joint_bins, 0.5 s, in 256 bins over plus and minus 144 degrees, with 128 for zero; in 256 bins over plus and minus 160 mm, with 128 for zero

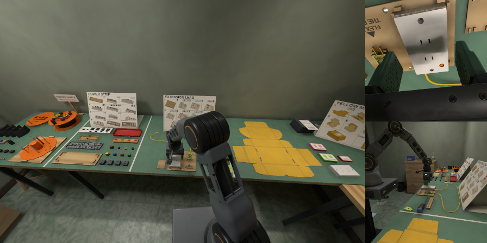R joints -24 36 106 0 38 30, 467 183 74, 0 0 -100, 10 99 0, 77. Torso joints 508. Base. Camera 24 162 745, 75 -4 -65, -6 -100 0

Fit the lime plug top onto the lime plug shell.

130 127 131 128 127 127 125 128 128 128 128
